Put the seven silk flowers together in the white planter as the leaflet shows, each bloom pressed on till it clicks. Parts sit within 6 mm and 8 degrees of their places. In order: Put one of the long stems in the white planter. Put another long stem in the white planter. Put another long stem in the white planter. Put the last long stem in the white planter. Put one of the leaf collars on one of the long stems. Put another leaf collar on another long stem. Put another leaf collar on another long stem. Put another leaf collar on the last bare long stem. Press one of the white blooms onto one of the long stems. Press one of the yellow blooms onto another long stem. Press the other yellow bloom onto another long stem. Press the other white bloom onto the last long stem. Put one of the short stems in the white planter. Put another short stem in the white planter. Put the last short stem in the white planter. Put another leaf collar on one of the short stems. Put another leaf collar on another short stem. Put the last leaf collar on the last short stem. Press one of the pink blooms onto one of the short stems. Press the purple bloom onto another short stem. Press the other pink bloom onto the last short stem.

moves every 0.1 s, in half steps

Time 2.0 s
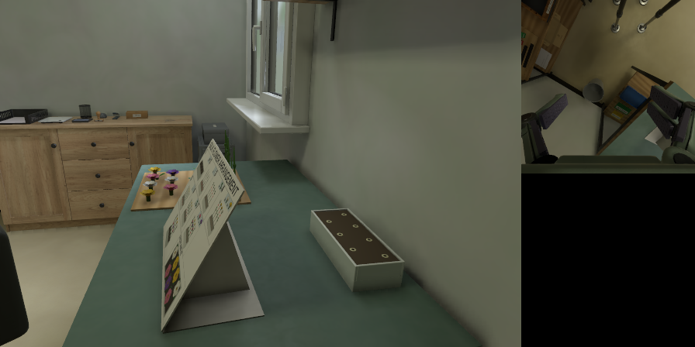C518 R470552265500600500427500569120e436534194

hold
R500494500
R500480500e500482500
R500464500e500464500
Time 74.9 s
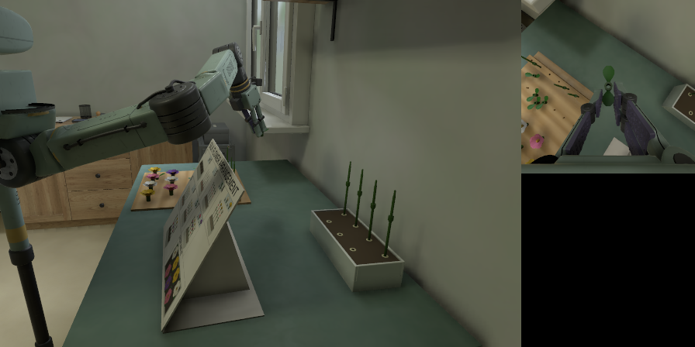C518 R500556517533587538576500435018e462530411

R575500418500484500500
R572500421500486500500
R572500419500488500500
R573500417500490500500
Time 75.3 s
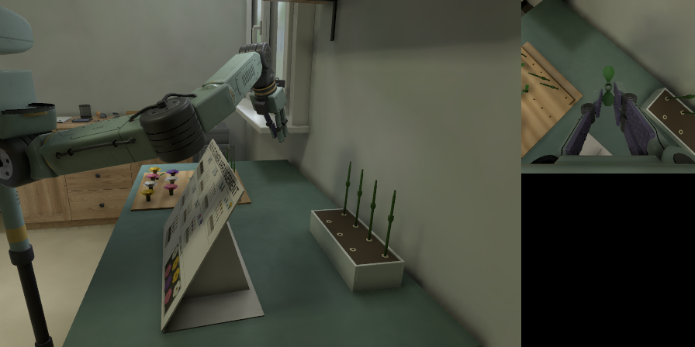C518 R516556499528586541582500443018e461535400

R572500419498494499500
R570500421
R565500427500498500500
R556500437
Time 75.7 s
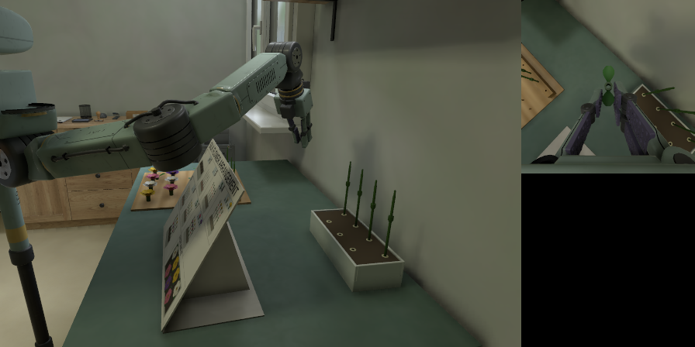C518 R531556483527587542584501445018e460538394

R538502458
R521500477
R510500489
hold
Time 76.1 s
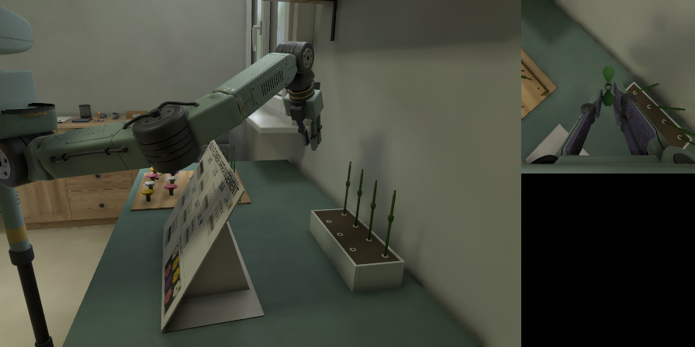C518 R536556478527587542584500445018e460538394

R503500499
hold
hold
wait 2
Re490472492
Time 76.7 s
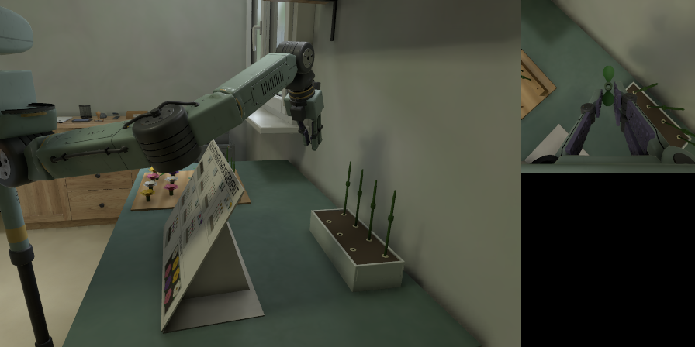C518 R536556478527587542584500445018e460538394

Re484450490
Re482446492
Re480448495
Re484460497
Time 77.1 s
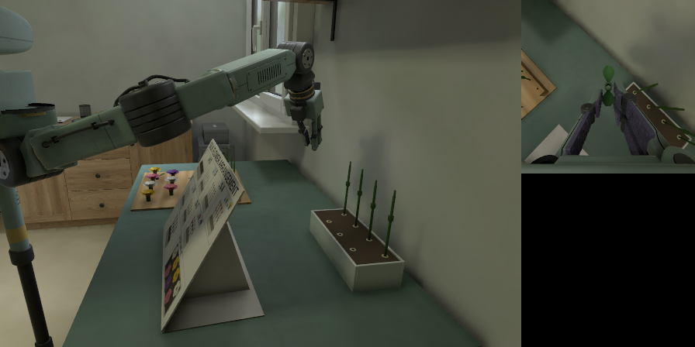C518 R536556478527587542583500445018e456527392

hold
hold
hold
hold
R510500495
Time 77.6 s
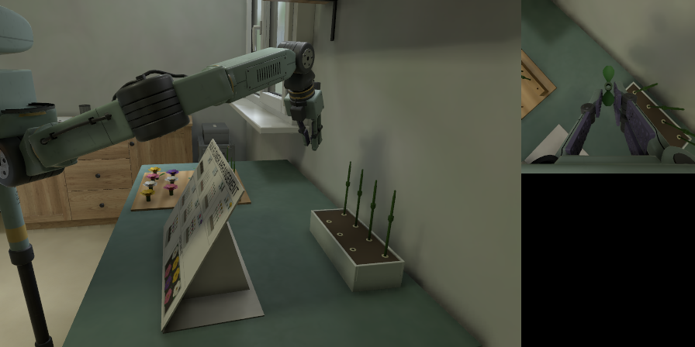C518 R536556478527587542584500445018e455525392

R524502487
R545506475500502500500
R562506467
R574506462
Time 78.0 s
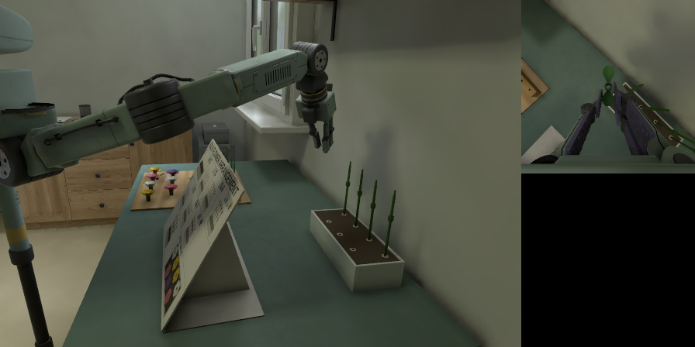C518 R545556473527587542583500444018e458527396

R574508462
R559508470
R541508478
R523510489
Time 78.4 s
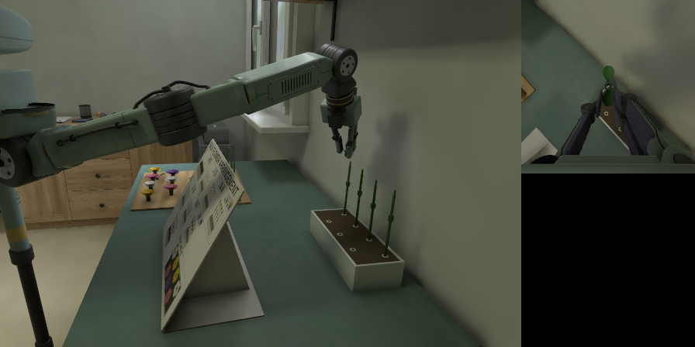C518 R557558467527587542583501445018e461530406

R513514494
R504516499
R500518500
R498520499
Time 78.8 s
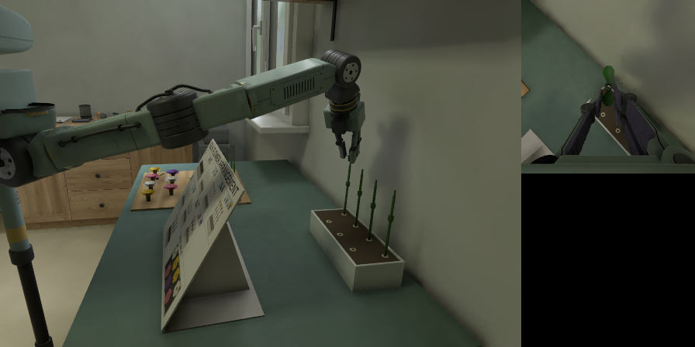C518 R559562466528587542583500444018e462532406

R498524499
R498530499
R497536497
R496540499
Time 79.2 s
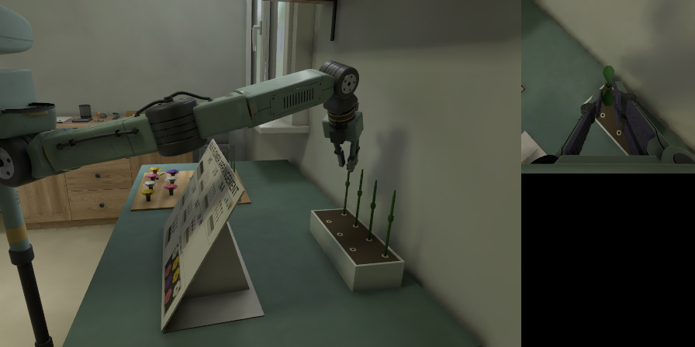C518 R559568466528587542583500444018e462535402

R498538499
R499534497
R498526499
R499516502
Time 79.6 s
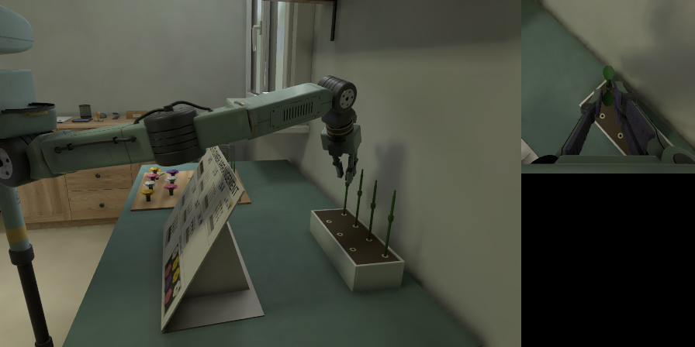C518 R558575466528587542583500444018e462538399

hold
hold
hold
R500498500500500500513
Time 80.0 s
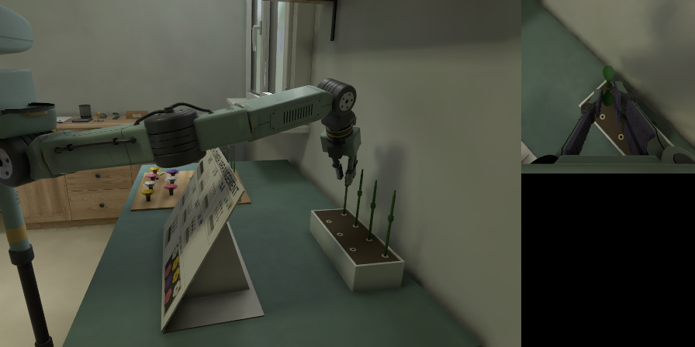C518 R558576466528587542583500444018e462539399

hold
hold
hold
hold
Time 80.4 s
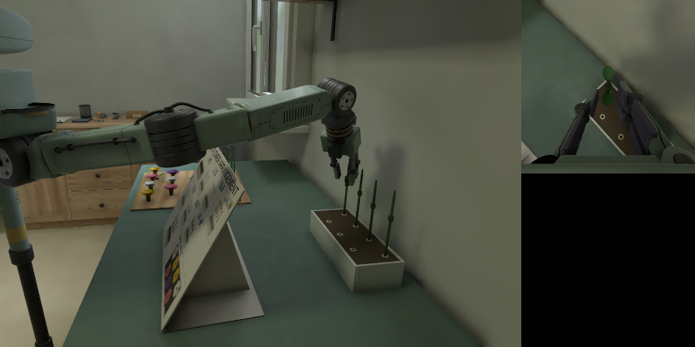C518 R558576466528587542583500444031e462539400

hold
R498496495
R493486489
R489474483
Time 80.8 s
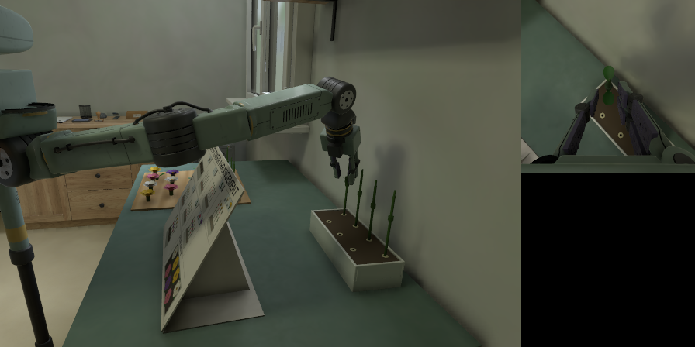C518 R558575465528587542583500444031e462538398

R483466477
R474460484
R464456500
R449458525500502500500
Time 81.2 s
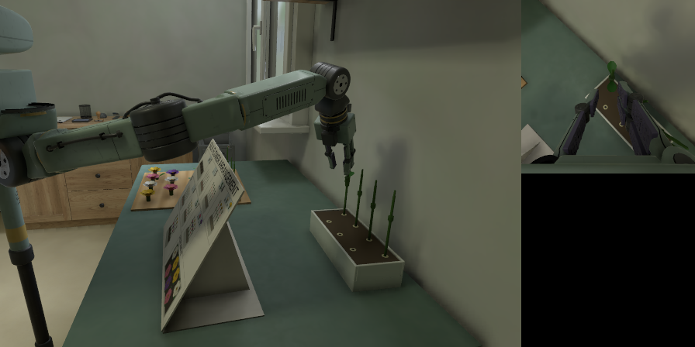C518 R552566462528586542583500444031e458533392

R433466547500504500500
R421480564499506502500
R420492572499508502500
R419500574500510500500
